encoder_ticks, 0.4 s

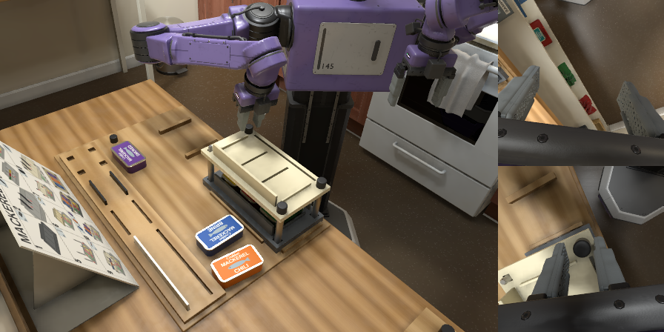R joints 74 78 117 137 -14 -148 99, 302 -280 158, -24 -11 -97, -39 92 -1, 32. L joints 142 40 69 123 100 100 -138, 346 96 258, 0 0 -100, 0 100 0, 94. Torso joints 750. Base. Camera 1132 -341 757, -74 6 -67, 4 100 4
2892,2934,3384,3608,1886,366,3173,32,3666,2499,2829,3446,3185,3182,482,94,750,0,0,2048

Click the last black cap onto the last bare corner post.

2949,3179,3383,3630,1870,414,2915,32,3666,2499,2829,3447,3185,3182,483,94,750,0,0,2048
